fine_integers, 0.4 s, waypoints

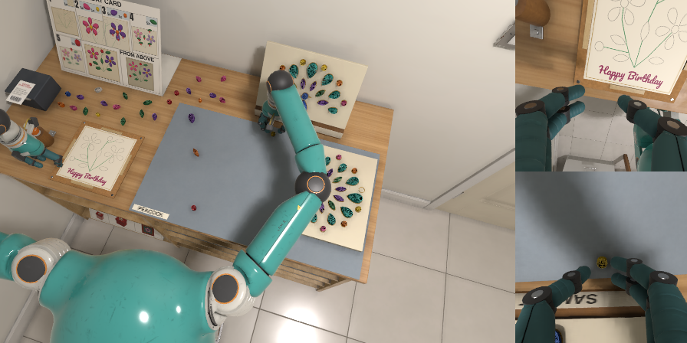R 648 -275 853, -1 1 -100, 14 99 1, 24, tips 0 -21 146, 12 20 147, -12 20 147. L 393 384 912, 1 0 -100, 0 -100 0, 40, tips 0 29 145, 12 -28 147, -12 -28 147. Base. Camera 65 -296 1812, 40 5 -92, 14 -99 1
64770,-27540,85310,-2198,-31247,-211,2414,0,-2149,14613,1152,1961,14713,-1151,1988,14687,39335,38411,91171,-31396,-4,-152,4004,0,2931,14540,1151,-2783,14679,-1152,-2783,14679,0,0,0

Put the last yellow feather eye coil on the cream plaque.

64831,-27641,82654,-2188,-31267,-220,2404,0,-2153,14608,1152,1972,14708,-1152,1999,14682,39353,38421,91161,-31399,-7,-151,3996,0,2959,14570,1152,-2780,14691,-1151,-2780,14691,-1,0,0
